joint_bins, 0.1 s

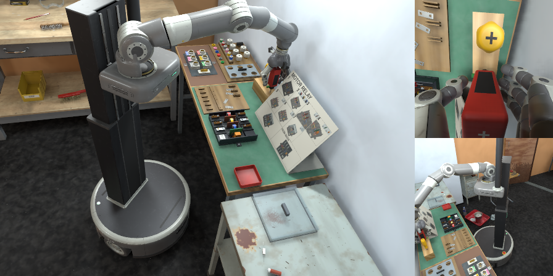R joints -42 74 31 52 -54 72 4, 478 601 143, 1 0 -100, 70 71 1, 62, tips 0 -45 176, 30 42 178, 0 40 178, -30 43 178. Torso joints 921. Base. Camera 702 -803 1081, -26 65 -72, 89 45 9

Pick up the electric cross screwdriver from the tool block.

129 123 128 132 129 130 128 103 128 128 128 128 128 128 128 128 128 128 128 128 128 128 128 128
